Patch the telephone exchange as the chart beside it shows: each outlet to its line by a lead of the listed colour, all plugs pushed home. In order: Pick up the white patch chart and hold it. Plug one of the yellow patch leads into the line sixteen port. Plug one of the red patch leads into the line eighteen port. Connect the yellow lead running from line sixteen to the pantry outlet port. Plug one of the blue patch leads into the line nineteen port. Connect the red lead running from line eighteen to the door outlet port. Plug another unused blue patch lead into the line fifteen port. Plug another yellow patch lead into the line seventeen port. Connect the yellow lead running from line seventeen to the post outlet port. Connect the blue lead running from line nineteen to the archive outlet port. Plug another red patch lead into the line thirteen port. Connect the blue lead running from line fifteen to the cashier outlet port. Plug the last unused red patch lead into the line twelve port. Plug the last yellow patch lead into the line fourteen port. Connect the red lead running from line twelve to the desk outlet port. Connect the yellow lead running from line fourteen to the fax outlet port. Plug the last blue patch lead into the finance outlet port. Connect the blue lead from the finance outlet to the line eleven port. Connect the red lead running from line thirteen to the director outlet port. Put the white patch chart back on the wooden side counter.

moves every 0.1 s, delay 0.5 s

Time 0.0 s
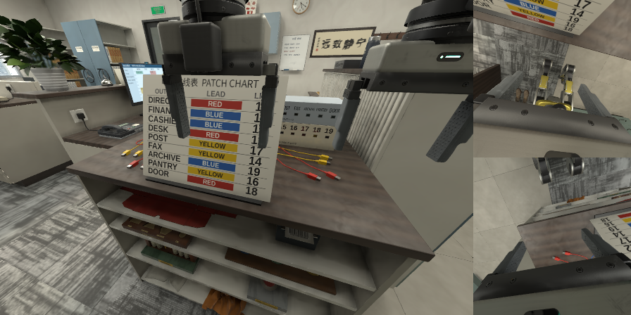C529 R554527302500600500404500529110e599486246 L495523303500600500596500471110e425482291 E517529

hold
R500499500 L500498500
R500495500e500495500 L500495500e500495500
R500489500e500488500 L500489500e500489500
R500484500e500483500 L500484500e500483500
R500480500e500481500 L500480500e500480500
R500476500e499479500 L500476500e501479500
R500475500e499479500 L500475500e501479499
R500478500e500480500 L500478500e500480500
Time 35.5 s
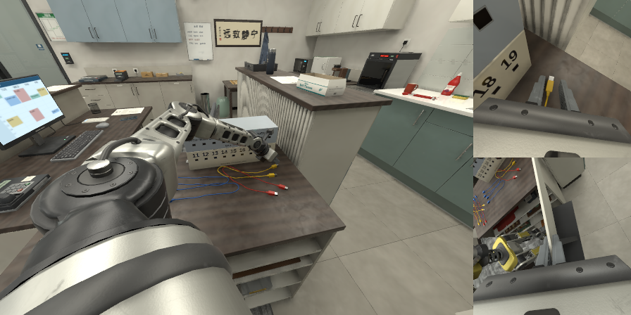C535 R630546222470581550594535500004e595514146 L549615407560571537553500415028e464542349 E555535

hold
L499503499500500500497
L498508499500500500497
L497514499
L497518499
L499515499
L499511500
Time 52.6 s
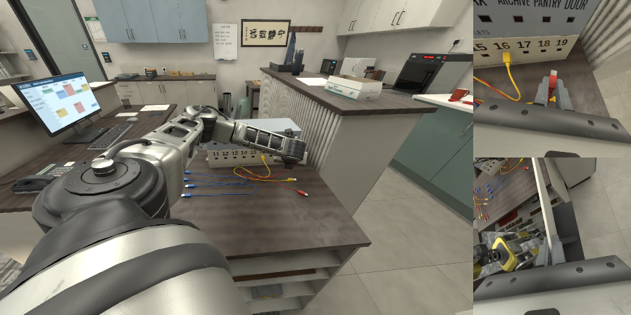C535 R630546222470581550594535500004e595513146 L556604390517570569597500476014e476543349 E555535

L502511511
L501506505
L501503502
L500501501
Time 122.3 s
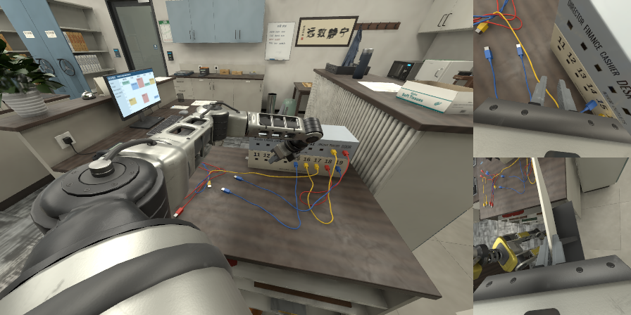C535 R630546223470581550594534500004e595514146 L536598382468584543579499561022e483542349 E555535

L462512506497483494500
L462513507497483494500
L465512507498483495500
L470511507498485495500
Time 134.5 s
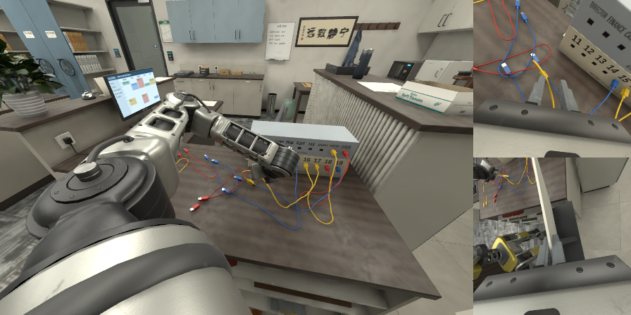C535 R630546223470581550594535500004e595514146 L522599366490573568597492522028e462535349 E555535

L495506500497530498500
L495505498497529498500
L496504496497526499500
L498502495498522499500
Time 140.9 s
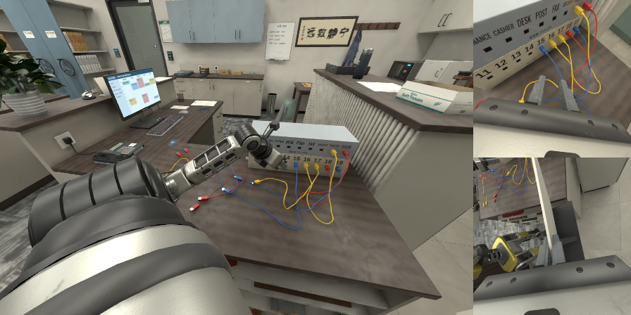C535 R630546222470582550594535500004e595514146 L542591369562569538551501414028e448585326 E555535

L488503505500495501500e497503495
L493501502500497500500
hold
hold
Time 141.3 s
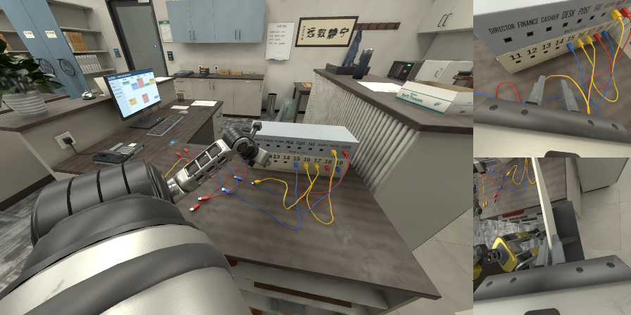C535 R630546223470581550594535500004e595514146 L529594376553570548568500427028e445590319 E555535

hold
L500500501
L500500502499498500500
L501502504499494501500
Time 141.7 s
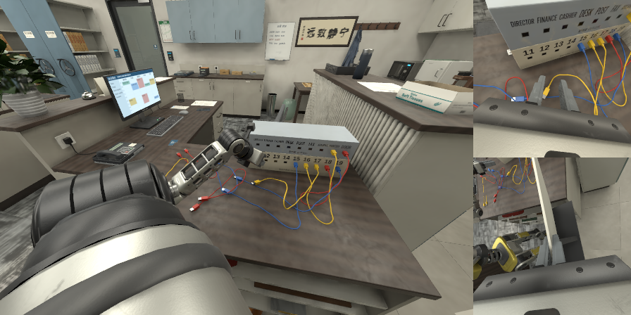C535 R630546222470581550594535500004e595514146 L524595378549570552573500432028e443591316 E555535

L500504507498488502500
L499506511497479502500
L497508513497471502500
L495508512496468502500
L493507509495467501500
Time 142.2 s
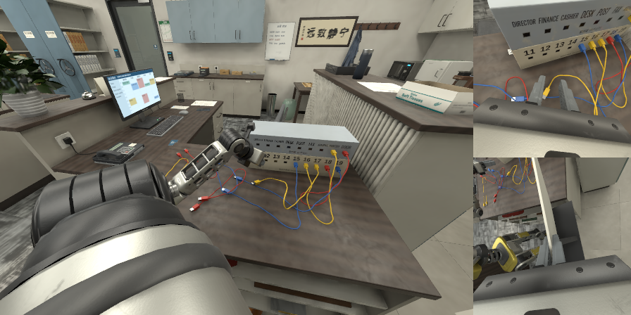C535 R630546222470581550594535500004e595514146 L524595379547571553575500434028e444591316 E555535

L492506506495467501500
L492506503496467501500
L493506500496467500500
L494507498495467499500
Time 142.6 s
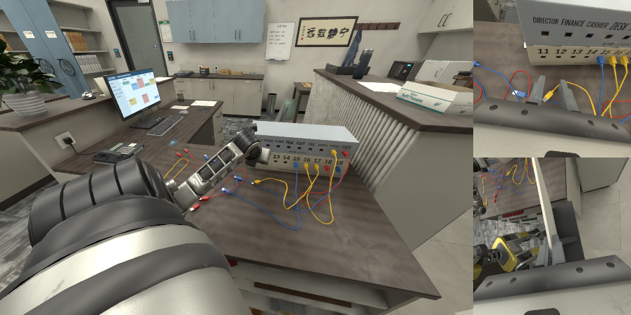C535 R630546222470582550594535500004e595514146 L523599384524575562593500463028e453593318 E555535

L495506496495466498500
L496505495496466497500e546499489
L496505493497467497500e558499477
L497506489496467497500e558493475
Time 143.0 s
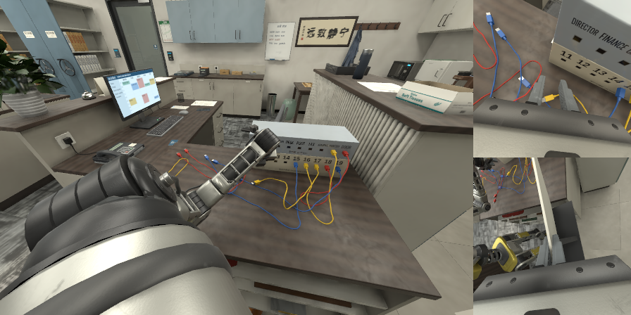C535 R630546223470582550594535500004e595514146 L520601386491579560599500514028e470594320 E555535

L499505488496467497500e550486482
L501505489497468497500e542481489
L503506490498468496500e535478494
L505506490499467496500e528477498
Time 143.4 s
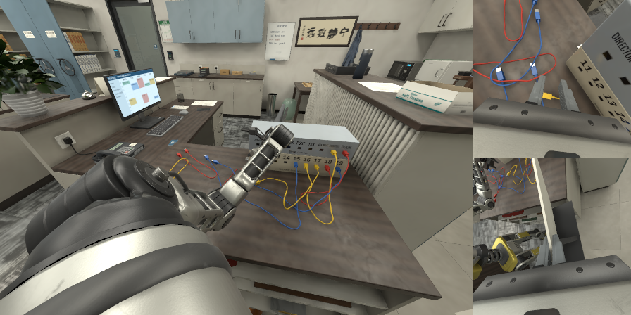C535 R630546222470582550594534500004e595514146 L518603385469583546583500556028e487593319 E555535

L507506491500467496500e522476503
L510508494500468495500e518476506
L512513499501471495500e515475509
L511516503501478497500e510478509
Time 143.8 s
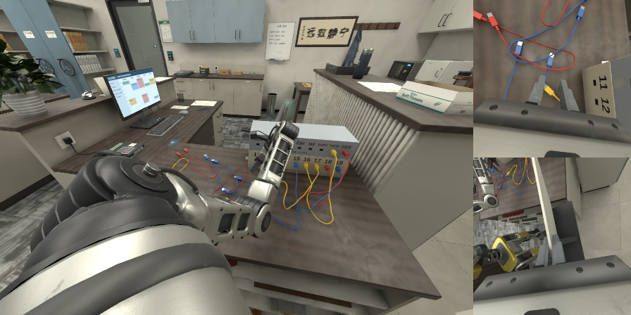C535 R630546222470581550594535500004e595514146 L518606379456588518539501592028e510588311 E555535

L506515505501489498500e504487507
L501512506e500496505
L499507504
L499503502500500500500
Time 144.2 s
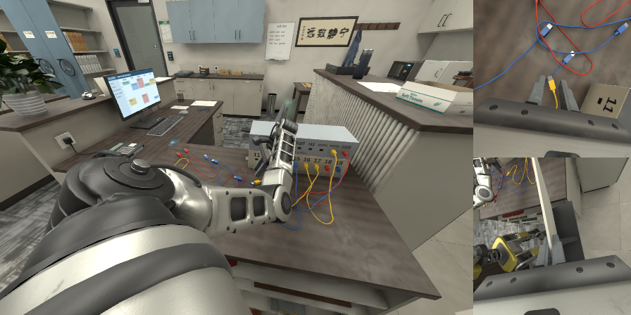C535 R630546223470581550594534500004e595514146 L522610376458591495491501600028e520577312 E555535

hold
hold
L500500500
hold
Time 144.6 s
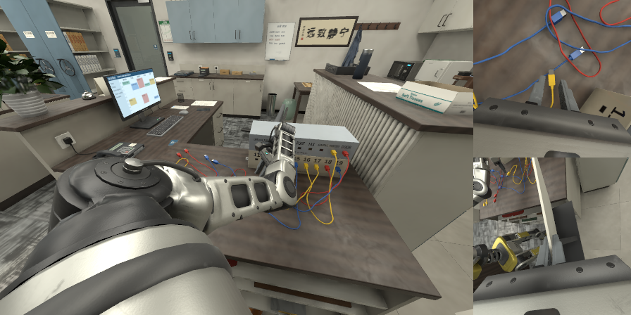C535 R630546222470582550594535500004e595514146 L524616378461592490476501597028e523571315 E555535

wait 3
L500504500500500501500
L501509500
L501514500499501503500
L500517499499501504500
L500515500499501503500
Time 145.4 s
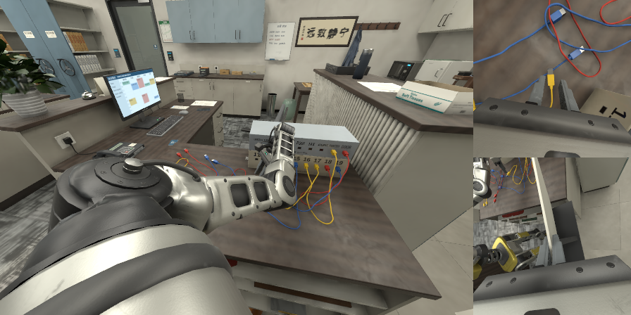C535 R630546222470581550594535500004e595514146 L524616378461592490476500597028e522571315 E555535

L500510500500500502500
L501505500
L501503500500500500472
hold
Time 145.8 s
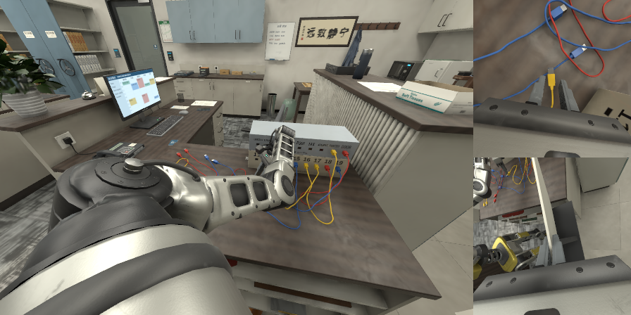C535 R630546222470581550594535500004e595514146 L524620378459591489476500597028e522571316 E555535

hold
hold
L499499500
L499493499
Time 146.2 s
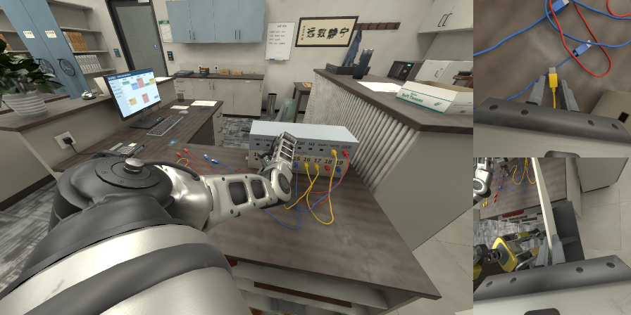C535 R630546222470581550594535500004e595514146 L525625378455589489476500597028e520571318 E555535

L501484498500501500500
L506470497500505500500
L511460497500511499500e516490488
L514465501500520499500e517490485
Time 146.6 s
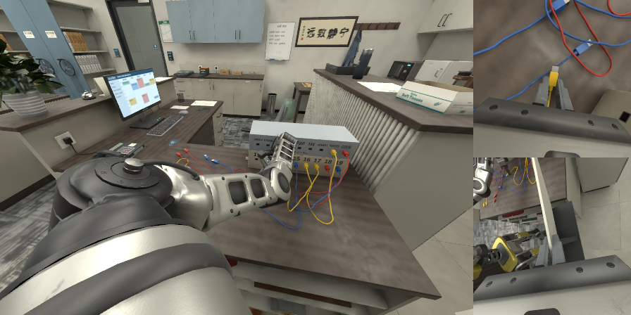C535 R630546223470581550594535500004e595514146 L525625378456589489476500597014e520571318 E555535

L514477505500528499500
L514486508499532498500
L514491508499533497500
L517491507499534497500
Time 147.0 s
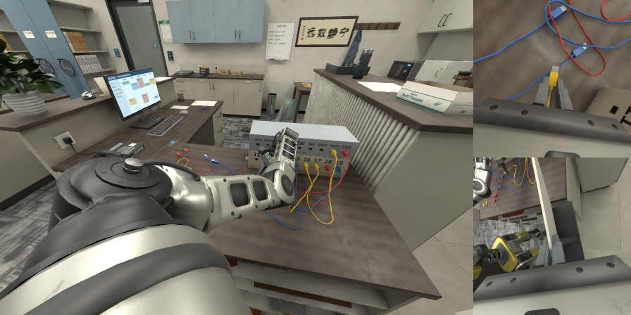C535 R630546222470582550594535500004e595514146 L526618377456589491480500598014e522570316 E555535

L521489505499534498500
L524487503499533498500
L525488502498533498500
L526488501498533499500
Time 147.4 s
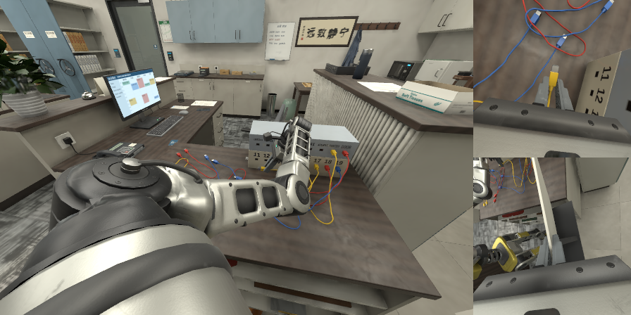C535 R630546222470581550594535500004e595514146 L532606379458590507519501598014e528569309 E555535

L527487499498533499500
L527486497498534499500
L526487496497534499500
L523490497497533499500
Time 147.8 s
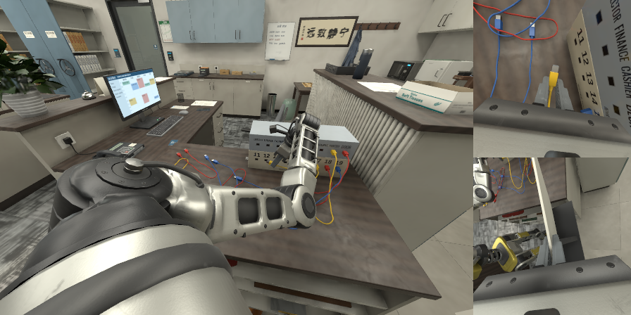C535 R630546222470581550594535500004e595514146 L541601381470592525565500576014e530570304 E555535

L520493498497531499500
L521494504498524500500
L521494510499517500500
L514498514499509500500
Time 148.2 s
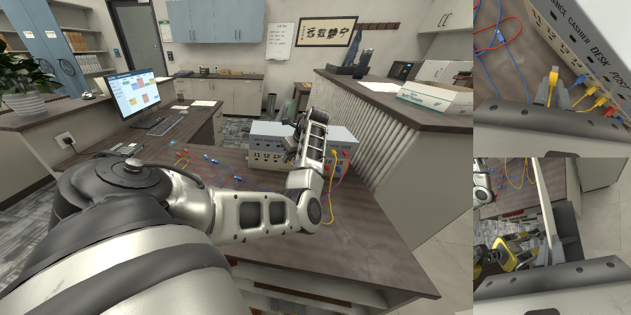C535 R630546223470581550594535500004e595514146 L553595381487593533594501534014e531570302 E555535

L506503513
L501503509
L500501505
hold
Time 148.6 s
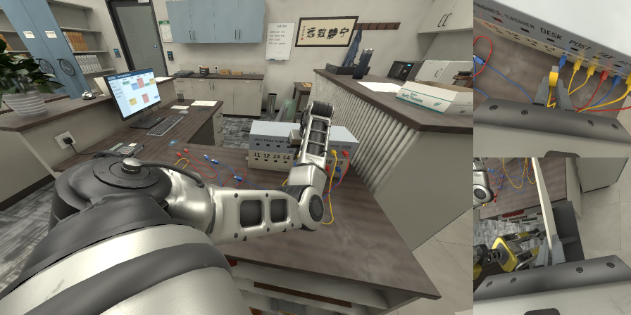C535 R630546223470581550594535500004e595514146 L563592381503595532599501490014e532567304 E555535

hold
L500500500
hold
hold
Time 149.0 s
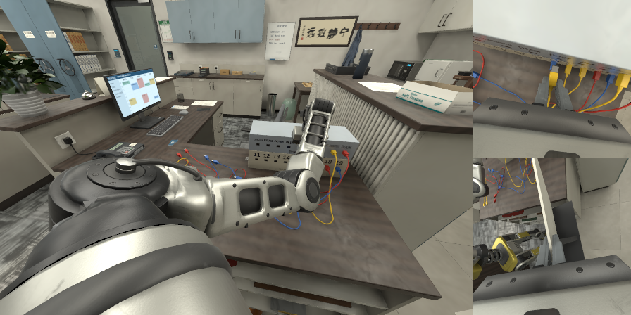C535 R630546222470582550594535500004e595514146 L567592386505595531598501482014e531563309 E555535

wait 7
L500500501502500499500
L501499503504500498500
L501499504505500499500
L501500505
L501501506
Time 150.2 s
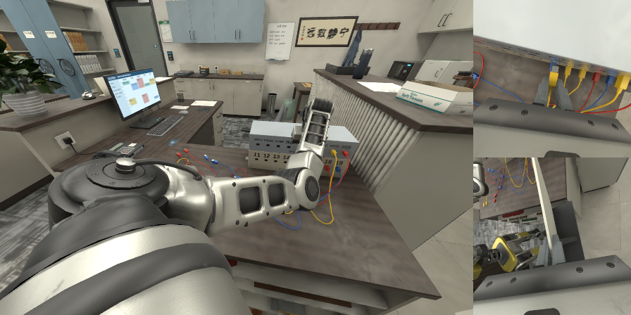C535 R630546222470581550594535500004e595514146 L567592386505595531598500482014e531563310 E555535

L500500506
L500500505
L501500506
L501500508
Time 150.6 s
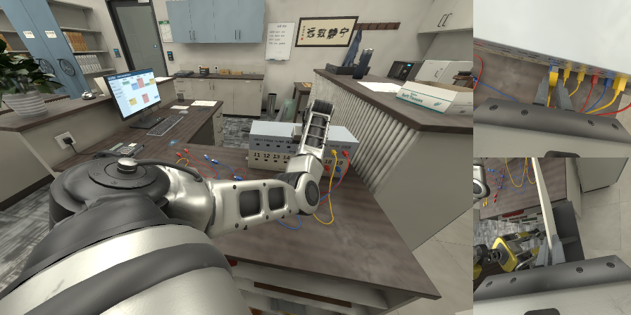C535 R630546222470581550594535500004e595514146 L568592388507593536598500482014e531564308 E555535

L501500509501500499500
L501500509
L501501511
L502501513
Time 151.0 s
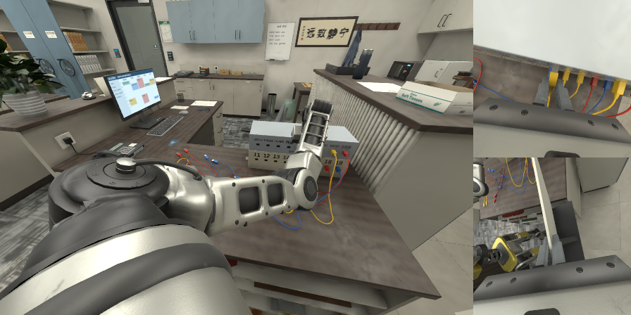C535 R630546223470581550594534500004e595514146 L568592389507593536598500482014e530563310 E555535

L502501514
L502501514
hold
hold
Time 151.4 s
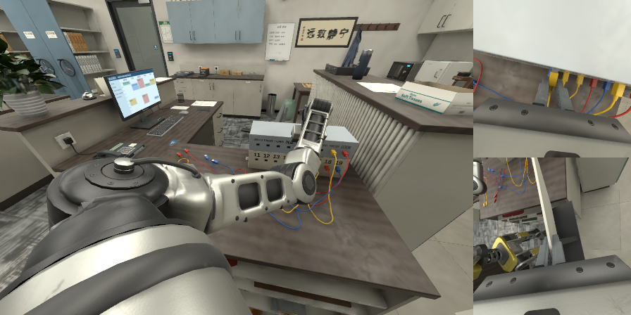C535 R630546223470581550594534500004e595514147 L569592391506594534598500482014e530561313 E555535

L500501505
L500501502503500499514
L500501501
hold
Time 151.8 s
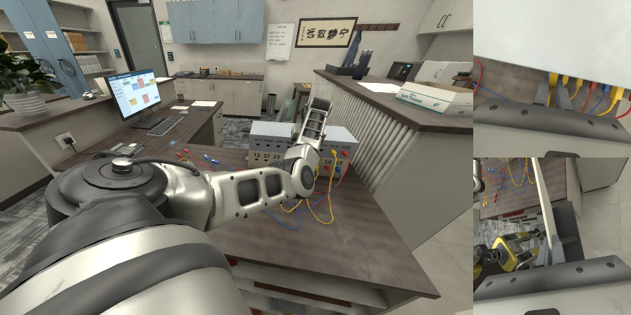C535 R630546223470581550594534500004e595514147 L569592392506594534598500482014e530560315 E555535

hold
L499498499500500500494
L499493497
L500484494
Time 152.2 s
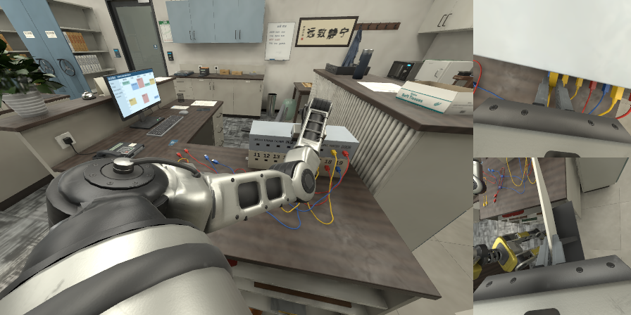C535 R630546222470581550594535500004e595514146 L569592392507593535598500482027e530561313 E555535

L499471489
L496462485500498500500
L486469486501492500500
L476483488501485500500
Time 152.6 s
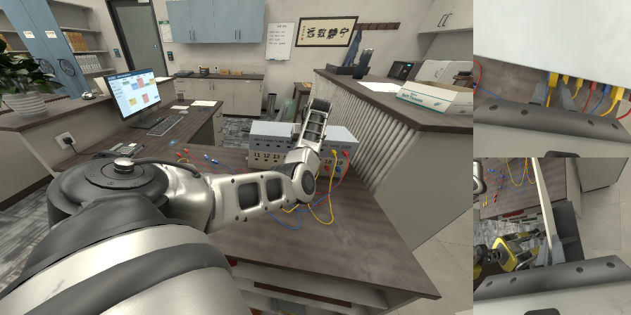C535 R630546222470581550594535500004e595514146 L568592392507593536598500482022e530561313 E555535

L475497493500482500500
L477507498500481500500
L474516500500481501500
L471520499501481501500
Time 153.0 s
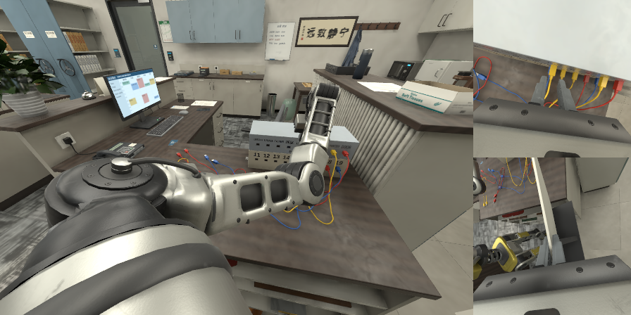C535 R630546223470581550594535500004e595514146 L567578387506593537599499485022e532559310 E555535

L470520499501481501500
L470520498501482501500
L470520498501482500500
L471520497501482500500
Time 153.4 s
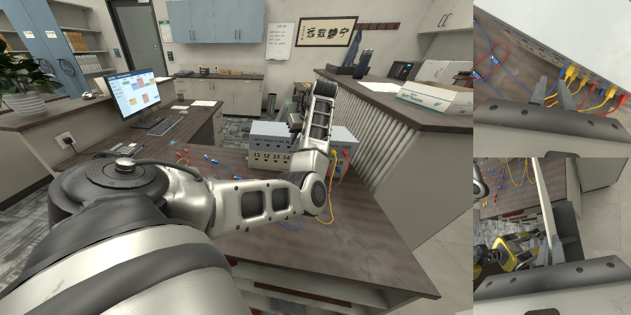C535 R630546222470581550594535500004e595514146 L556578384496593538599499512022e533562307 E555535

L471520497501482501500
L471521496500481501500
L471521496500481501500
L470521496500482501500
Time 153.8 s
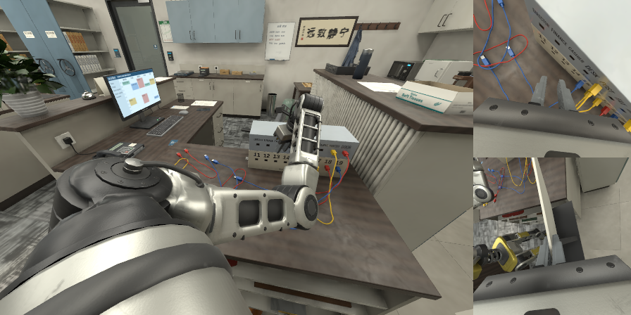C535 R630546222470581550594535500004e595514146 L543587383485592536592500539022e530570304 E555535

L469522495501482501500
L469522495501482501500
L475520495500485501500
L482517496500488500500
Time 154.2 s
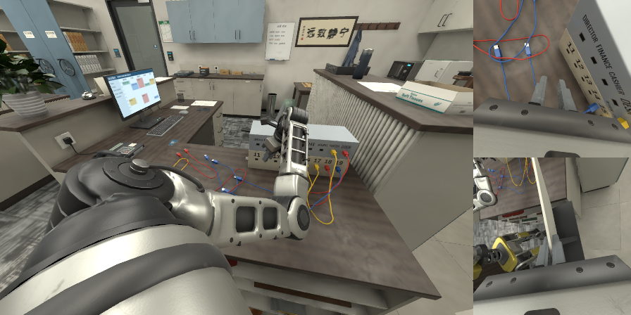C535 R630546222470581550594535500004e595514146 L530596382474592531577500564022e527576302 E555535

L488519498500491500500
L491524499500495500500
L495528500500498500500
L499528500
